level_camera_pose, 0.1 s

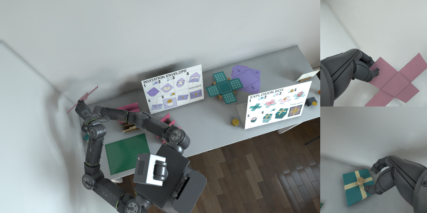R -568 1465 395, 0 93 -36, -100 -2 -5, 42, tips 12 12 105, 20 66 105, 5 67 105, -9 34 55, -18 33 50. L -493 1107 461, -50 53 68, 31 85 -43, 0, tips 13 -35 103, 20 -43 104, 5 -41 105, -9 -36 47, -18 -36 42. Base. Camera 1556, -5 93 36, 100 5 0
R358866349500593464400498495042t500500500i500500500m500500500r500500500l500500500 L377777365450553568531585457000t500500500i500500500m500500500r500500500l500500500 B500500500

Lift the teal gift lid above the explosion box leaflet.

R357866342502591459400500496041m500499500 Lt500474485i496516491m498517488
